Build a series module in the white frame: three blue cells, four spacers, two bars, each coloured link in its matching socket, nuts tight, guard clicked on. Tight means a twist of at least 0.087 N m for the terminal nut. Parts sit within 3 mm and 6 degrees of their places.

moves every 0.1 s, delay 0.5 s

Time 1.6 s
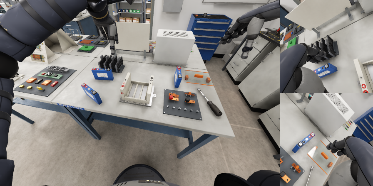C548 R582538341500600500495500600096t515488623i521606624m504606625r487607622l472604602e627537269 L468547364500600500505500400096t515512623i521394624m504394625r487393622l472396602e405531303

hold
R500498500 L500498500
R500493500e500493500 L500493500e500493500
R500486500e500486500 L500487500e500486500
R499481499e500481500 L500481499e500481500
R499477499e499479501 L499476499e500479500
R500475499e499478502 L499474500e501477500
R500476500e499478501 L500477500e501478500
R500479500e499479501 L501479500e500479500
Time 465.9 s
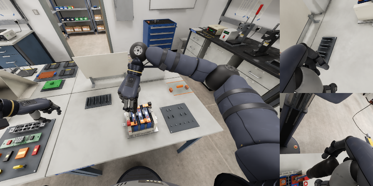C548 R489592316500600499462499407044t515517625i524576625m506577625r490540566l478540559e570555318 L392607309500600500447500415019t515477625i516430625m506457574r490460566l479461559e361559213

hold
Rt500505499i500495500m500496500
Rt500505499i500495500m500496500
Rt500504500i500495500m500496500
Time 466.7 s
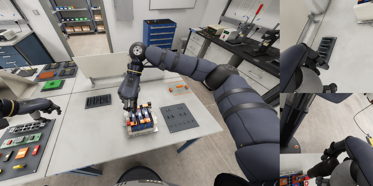C548 R489592316500600500462500408033t515524624i524570625m506572625r490540566l478540559e569555318 L392607309500600500447500415019t515477625i516430625m506457574r490460566l479461559e360559213

Rm500495500
Rt500504499i500497499m500498499
Rt500509499i499495499m500498499r500500498l501500499
Rt500510498m500498498r500500497l501500497
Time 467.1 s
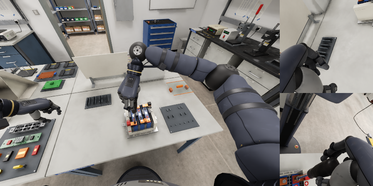C548 R489592316500600500462500408031t515522624i524569626m506567625r490540566l478540559e569555318 L392607309500600500447500415019t515477625i516430625m506457574r490460566l479461559e360559213

Rt500509499m500496499
R500500500500517500500t501509498i500495499m500494498r500500497l501500498e515495497
R501500500501540500500t501511498i500494499m500493498r500500497l500500498
R502500500501553500500t501513497i499494498m500492497l500500498
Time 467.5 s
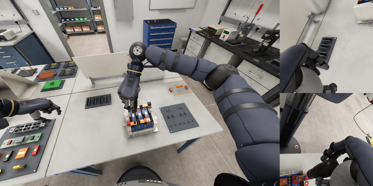C548 R489592316500600500462500408029t515522624i524568625m506565625r490540566l478540559e569555318 L392607309500600500447500415019t515477625i516430625m506457574r490460566l479461559e360559213

R502500499500556501500t501515497i499493499r500500497l500500498e544489484
R501500499500552501500t502517496i499493498m499491497l500501498e537478484
R500500499500546501500r500501497l500501498
R499500500501543501500l500501498
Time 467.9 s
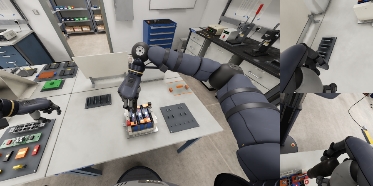C548 R489591316501600500445501416027t515524624i524567625m506565625r490540562l479540556e572554318 L392607309500600500447500415019t515477625i516430625m506457574r490460566l479461559e360559213

R499500500501541501500
R500500499500539501500r500501499l500501499e502489498
R501500499500539501500e493496503
R500500500500542500500
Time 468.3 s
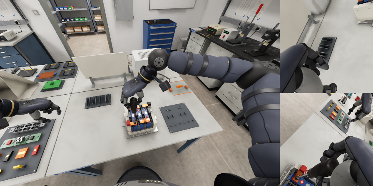C548 R489592316501600500402501480026t515524624i524566625m506565625r490540559l479540553e588548312 L392607309500600500447500415019t515477625i516430625m506457574r490460566l479461559e359559213

R499500501500545500500r499501499
R498500500500548500500
R499500500500553500500
R500500500500556499500e441487514
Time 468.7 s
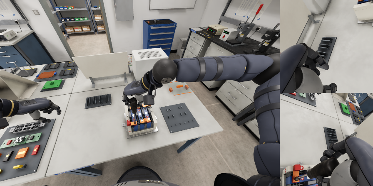C548 R490591316500600500408500540026t515524624i524566625m506565625r490542557l478541551e593541309 L392607309500600500447500415019t515477625i516430625m506457574r490460566l479461559e360559213

R500500499500556499500e437468505
R499500499500556499500e438453495
R500500500500557499500e442453487
R501500499500557498500e448460482
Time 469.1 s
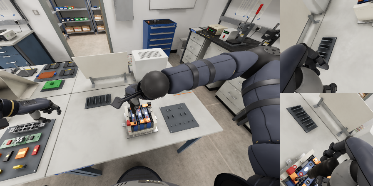C548 R489592316500600500456500590026t515524624i524566625m506565625r490542556l478542551e582538313 L392607309500600500447500415019t515477625i516430625m506457574r490460566l479461559e360559213

R500500500500557499500
R500499500500549500500e476510501
R501500500499536500500e486507501
R502501500498527500500e480473483
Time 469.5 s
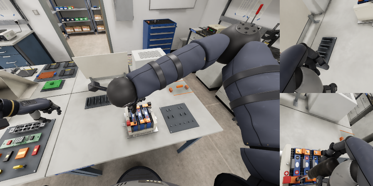C548 R489592316499600500538500593026t515524624i524566625m506564625r490542556l478542551e557526316 L392607309500600500447500415019t515477625i516430625m506457574r490460566l479461559e360559213

R501500499499525500500t502514496m500493497e471451466
R499499498500523500500t502512497i499495499m500494497e470459466
R498499499500513500500t502511498m500494498
R499499501500504500500t501511498e495494494
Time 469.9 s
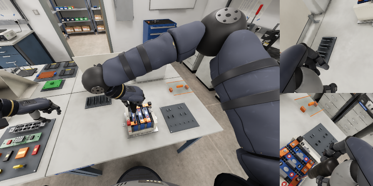C548 R490591316500600501592499540026t515524624i524566625m506565625r490542556l478542551e541518312 L392607309500600500447500415019t515477625i516430625m506457574r490460566l479461559e360559213

hold
R503500502
Rt500508498i499496499m500496498
R500500498500499500500t500502500i500499500m500499500
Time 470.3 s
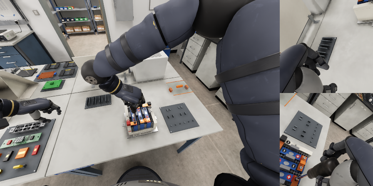C548 R489592316501600501600499506026t516524624i524567625m506565625r490542556l478542551e530504302 L392607309500600500447500415019t515477625i516430625m506457574r490460566l479461559e360559214

R499500498500497500500t500499500i500501500m500501500e503503503
R500500500500497500500t500498500i500502500m500502500e504504504
R501500501500492500500t500497500i500504500m500504500e506506506
R501500500500473500500t500496500i500505500m500505500r500500501e518514516
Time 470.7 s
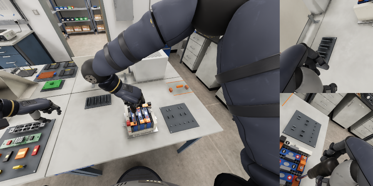C548 R489592316500600500600500504026t516524624i524567625m506565625r490542556l478542551e528503299 L392607309500600500447500415019t515477625i516430625m506457574r490460566l479461559e360559212

R501500499500455500500t500495500i500507500m500509500r500498503l500500503e531526525
R501500500500448500500t500497500r500498506l501498505e534524522
R501500501500447500500r500499504l500499503
R500500500500446500500l501498504
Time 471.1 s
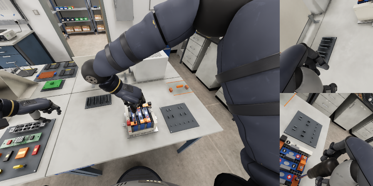C548 R490591316500600501600500509031t516522624i524569625m506566625r490542556l478542551e530504301 L392607309500600500447500415019t515477625i516430625m506457574r490460566l479461559e360559213

R499500499500446500500r500500502
R500500499500446500500t499500500l501499503e548501499
R501500500500446500500r500500502
R501500500500446500500r500500502l500500502e557510495
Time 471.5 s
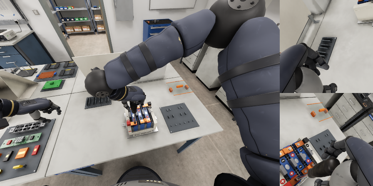C548 R490592316500600500573500569043t516517624i524576625m506575626r490540561l478540555e541512309 L392607309500600500447500415019t515477625i516430625m506457574r490460566l479461559e360559213

R501500500500448501500r500500502l500500501
R501500500500452501500r500500502e548514491
R501500501499456500500
R500500501499460500500
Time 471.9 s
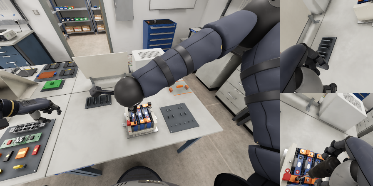C548 R489592316501600500498500600044t515517624i524576625m506576625r490540563l479539558e559512310 L392607309500600500447500415019t515477625i516430625m506457574r490460566l479461559e360559213

R499500501499465501500
R500500501499467501500
R500500502500467501500e510527505
R499500502500465500500e506546512
